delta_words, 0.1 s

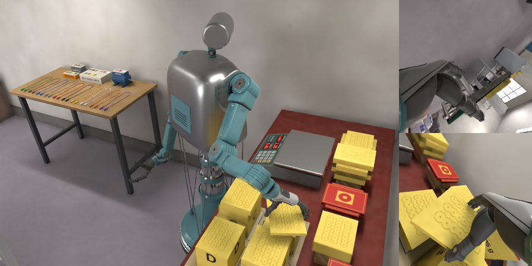R 255 929 854, 2 100 -1, 100 -2 -7, 96, tips 15 -23 116, 21 111 121, 4 112 122. L -457 1194 1475, -78 -39 -49, 32 -92 23, 96, tips 15 12 123, 21 -106 124, 4 -106 125. Base. Camera 1933, -4 54 84, 100 7 0

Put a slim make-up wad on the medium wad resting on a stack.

R left 31 near 38 cw 10t500501500i500496502m500499500 B500500500
